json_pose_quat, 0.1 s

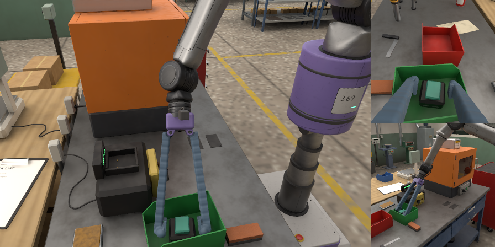R 515 -770 61, 60 -10 -79, -15 -99 0, 87. Camera 975 -858 700, -82 17 -55, 20 98 0
{"arm": {"position": [0.515, -0.770, 0.061], "rotation": [0.026, 0.944, -0.073, 0.322], "gripper": 0.087}}

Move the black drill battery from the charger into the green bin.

{"arm": {"position": [0.508, -0.770, 0.080]}}
